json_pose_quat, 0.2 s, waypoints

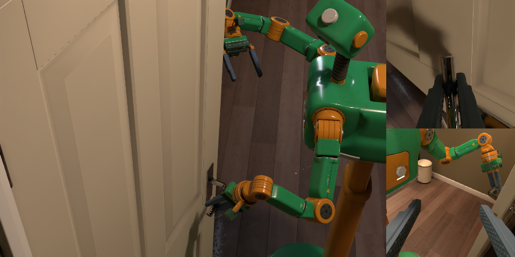R 327 -58 1195, -42 83 -36, 88 47 5, 80. L 376 337 1004, 60 -25 -76, 75 -16 64, 16. Camera 265 1425 2364, 11 -71 -69, -99 -16 1
{"right": {"position": [0.327, -0.058, 1.195], "rotation": [0.476, -0.412, -0.713, -0.309], "gripper": 0.080}, "left": {"position": [0.376, 0.337, 1.004], "rotation": [0.298, 0.743, 0.574, 0.172], "gripper": 0.016}}

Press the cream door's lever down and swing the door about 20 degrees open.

{"right": {"position": [0.328, -0.056, 1.194], "rotation": [0.474, -0.413, -0.713, -0.308]}, "left": {"position": [0.357, 0.349, 1.004], "rotation": [0.293, 0.744, 0.575, 0.172], "gripper": 0.000}}
